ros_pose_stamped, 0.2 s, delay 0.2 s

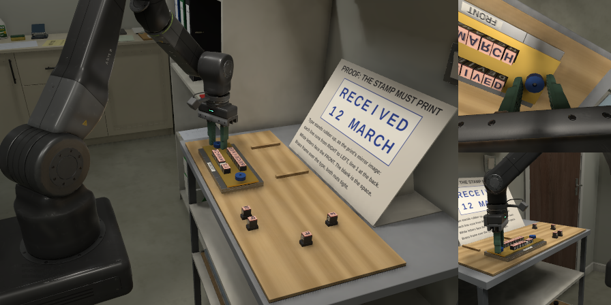R 503 236 46, 0 -1 -100, -43 90 0, 34. Base. Camera 108 -727 554, 36 81 -46, 91 -41 0
pose: {position: {x: 0.5032, y: 0.2362, z: 0.0460}, orientation: {x: 0.221, y: -0.975, z: 0.002, w: 0.002}}
gripper: {position: 0.0343}
base: {forward: 0.0000, left: 0.0000, turn_left: 0.000}

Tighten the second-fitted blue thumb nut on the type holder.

pose: {position: {x: 0.5026, y: 0.2361, z: 0.0460}, orientation: {x: 0.133, y: -0.991, z: 0.000, w: 0.001}}
gripper: {position: 0.0153}
base: {forward: 0.0001, left: 0.0000, turn_left: 0.000}
